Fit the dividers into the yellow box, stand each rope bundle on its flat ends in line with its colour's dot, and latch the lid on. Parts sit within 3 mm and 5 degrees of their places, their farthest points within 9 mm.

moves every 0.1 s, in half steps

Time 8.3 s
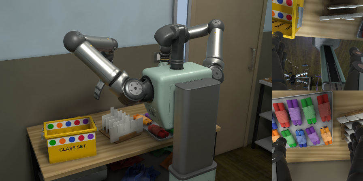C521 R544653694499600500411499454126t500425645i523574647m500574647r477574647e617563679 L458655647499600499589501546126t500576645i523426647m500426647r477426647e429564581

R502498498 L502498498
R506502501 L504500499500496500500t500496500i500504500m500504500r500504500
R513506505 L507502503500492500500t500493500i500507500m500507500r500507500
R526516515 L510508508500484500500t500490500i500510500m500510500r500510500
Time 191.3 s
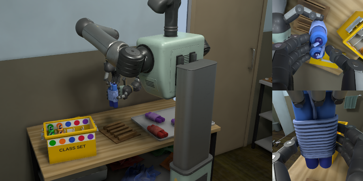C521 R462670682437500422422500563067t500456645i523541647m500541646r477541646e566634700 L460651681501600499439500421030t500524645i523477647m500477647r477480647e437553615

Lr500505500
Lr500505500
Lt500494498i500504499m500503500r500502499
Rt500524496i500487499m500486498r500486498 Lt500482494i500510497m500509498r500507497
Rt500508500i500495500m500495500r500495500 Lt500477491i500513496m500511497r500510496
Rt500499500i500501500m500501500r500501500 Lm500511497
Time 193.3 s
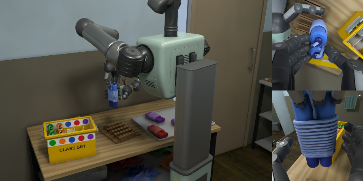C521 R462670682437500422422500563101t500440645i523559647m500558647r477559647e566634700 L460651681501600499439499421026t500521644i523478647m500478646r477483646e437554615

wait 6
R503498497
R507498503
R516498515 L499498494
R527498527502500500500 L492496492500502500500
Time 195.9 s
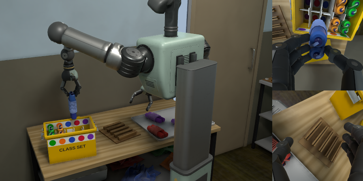C521 R505690690455571446412455515101t500440645i523559647m500558647r477559647e606619707 L402653644500600500407500463026t500521644i523478647m500478646r477483646e414553576

R548526493534482494500 L454514467500514502500e488520482
R545524492532480495500 L475508481500508502500e494510493
R545526492531478493500 L491504490e498506502
R546528494531478493500 Le501500506
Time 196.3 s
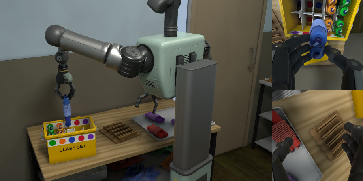C521 R515696689466584459410459490101t500440645i523559647m500558647r477559647e610616707 L397656640500600500405500468026t500521644i523478647m500478646r477483646e412556573

R543528492531478493500
R543528490531478491500 L502496500
R543528490530478489500
R541528491528478488500
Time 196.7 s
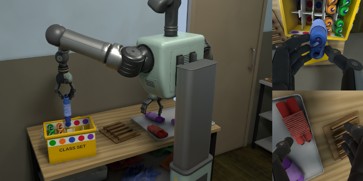C521 R525703688478594474411470467101t500440645i523559647m500558647r477559647e612615707 L397656641500600500405500468026t500521644i523478647m500478646r477483646e412556573

R539532491526476488500
R539534491528476488500
R535536492526476486500
R527534492522478487500
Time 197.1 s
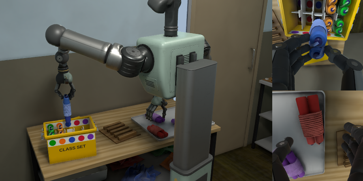C521 R533711687491599490416487447101t500440645i523559647m500558647r477559647e609618706 L397656641500600500405499468026t500521644i523478647m500478646r477483646e412556573

R519528494518484490500
R511518495511490493500
R505506497505496497500
R503500497502498498500
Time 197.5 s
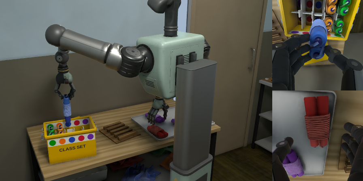C521 R535715687495600497420495441101t500440645i523559647m500558647r477559647e606621706 L397656641500600500405500468026t500521644i523478647m500478646r477483646e412556573

hold
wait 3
R500500500
L504496499
hold
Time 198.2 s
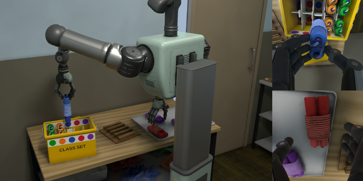C521 R535715687496600497420495441101t500440645i523559647m500558647r477559647e606621706 L397656641500600500405500468026t500521644i523478647m500478646r477483646e412556573

hold
L502498498t500474488i500518493m500518493
hold
R502504498t500506500i500497500m500497500r500497500 L502504498
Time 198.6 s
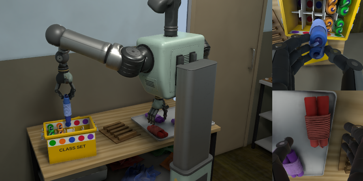C521 R535715687496600497420495441101t500440645i523559647m500558647r477559647e606621706 L397656641500600500405500468026t500522644i523479647m500478646r477483646e412556573

R502510498t500508500i500494500m500495500r500494500 L502512498500498498500
R499522496500502500500t500506500i500491500r500491500 L502530498
R497536495500504500500i500496500m500495500r500496500 L502554498502498500500e490544510
R496544493i500496500m500495500r500496500 L502572498502498500500e488558511
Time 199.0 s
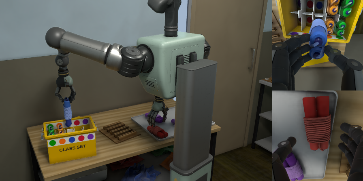C521 R535720686496600497419495442090t500446645i523552647m500554647r477552647e605623705 L397663641500600500406500467026t500522644i523479647m500478646r477483646e411561574

R497546495i500497500m500495500r500497500 L500576498
R500544498t500502500 L498578500
R502538498i500501500m500499500r500501500 L501578504500500500500
R502534498t500505501i500498500m500497500r500497500e493510497 L501578504e499562525
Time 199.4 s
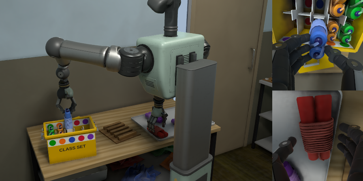C521 R534730686496600497419495442085t500447645i523549647m500549647r477550647e603628703 L397680641501600500406501466026t500522644i523479647m500478646r477483646e410572578

R502528500t500501500i500499500m500499500r500499500 L500578502
R500520500t500502500i500499500m500499500r500499500 L502574498
R502514498m500501500 L502562498
R502508498 L502548498
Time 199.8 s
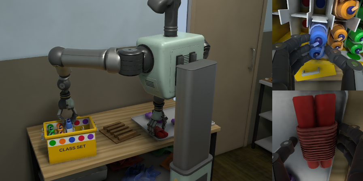C521 R534735686496600497419495442081t500449645i523549647m500548647r477549647e602629702 L397697642501600499406501466026t500522644i523479647m500478646r477483646e410583581

R502502498 L502528498
L502512500
hold
L502498498
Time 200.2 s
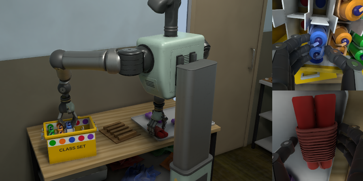C521 R534735686496600497419495442081t500449645i523549647m500548647r477549647e603629702 L397701642501600500406501466026t500522644i523479647m500478646r477483646e411586582

Rm500501500
Ri500501500
Rt500503500i500497500m500497500r500497500 L502498498
Rt500505500i500495500m500495500r500495500 L502502498
Rm500495500 L501506496
Ri500495500m500495500r500495500 L501510496500498500500
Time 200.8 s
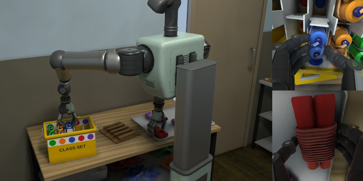C521 R534735686496600497419494442075t500453645i523547647m500546646r477546647e603629702 L397703641501600500406501466026t500522644i523479647m500478646r477483646e411587582

Rt500498500i500499500m500495500r500495500 L502510498
Rm500495500r500495500 L502508500
Rm500495500r500495500
Rm500499500r500495500 L504500499
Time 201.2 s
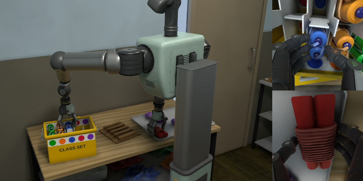C521 R534735686495600497419494442075t500451645i523547647m500544646r477543647e603629702 L397704641501600500406501465026t500522644i523479647m500478646r477483646e411588583

Rr500495500
Rr500495500 L502500498
hold
Rt500506500i500497500m500497500r500498500 Lt500486496i500509498m500509497r500507498
Rt500519499i500491500m500491500r500491500 Lt500501500i500501500m500501500r500501500
Rt500530495i500485499m500485499r500485498 Li500499500m500499500r500499500
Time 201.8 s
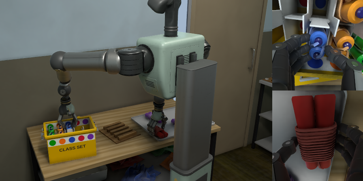C521 R533735686495600497419494442072t500454645i523546647m500544646r477542647e603629702 L397704641501600500406501465027t500523645i523478647m500478646r477482647e411588583

Rt500531494i500481498m500481498r500482497 L502502498
Rt500530494i500479498m500479498r500478497 Lt500500499i500499500m500499500r500499500
Rt500529494 Li500499500m500499500r500499500
Lt500502500i500498500m500498500r500498500
Lr500498500
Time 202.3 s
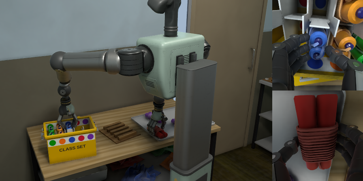C521 R533735686495600496419494442068t500457645i523545647m500543646r477542646e603629702 L397705641501600500406501465031t500524644i523476647m500475646r477480647e411588583

Lr500498500
Lm500501500r500499500
R506502501502500500500 L502494500
L502486500m500502500
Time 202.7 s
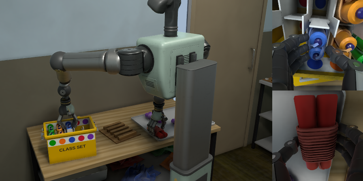C521 R533735685495600497418494443068t500457645i523545647m500543646r477542646e603629702 L397704641501600500406501465033t500525644i523475647m500475646r477479647e411588583

L502470500r500501500
L502452500
L502440500r500500499
L503438497r500497500
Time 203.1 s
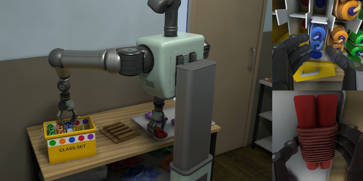C521 R533735686495600497418494443068t500457645i523545647m500543646r477542646e603629702 L397695642501600500406501465032t500525644i523475647m500476646r477479646e410583580

L503454497m500499500r500496500
L502476500
L502494500
hold
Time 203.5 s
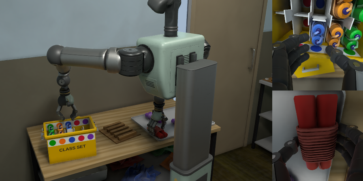C521 R533735686495600497418494443068t500457645i523545647m500543646r477542646e603629702 L397689641501600500406501465032t500525644i523475647m500476646r477476646e409580579

hold
R506494501 L502488500500502500500
R504482501 L504474501500504500500e501480504
R500460502502498500500 L509452502500508500500
